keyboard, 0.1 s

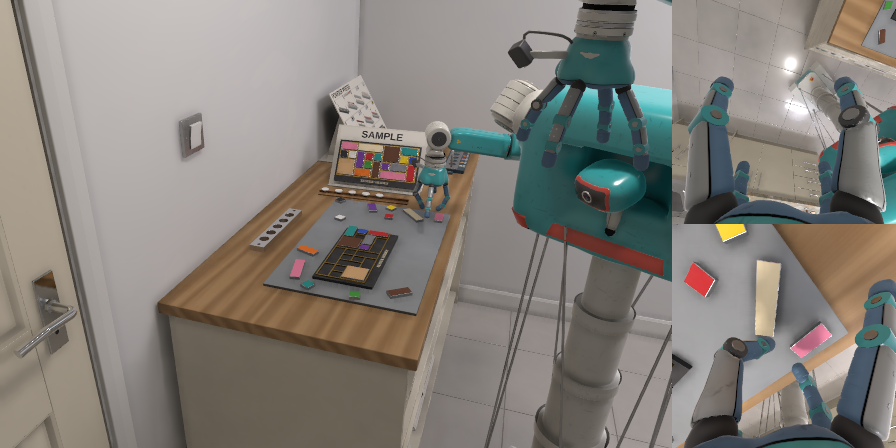R 289 637 1470, 0 100 0, 97 0 -26, 31, tips 0 -22 123, 96 0 109, 0 22 123, -96 0 109. L 298 194 639, 0 100 0, -69 0 73, 126, tips 0 73 123, 73 0 123, 0 -73 123, -73 0 123. Base. Camera 695, 1 43 90, 100 -2 0

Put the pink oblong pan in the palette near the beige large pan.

R> d8 f2 w7 x1
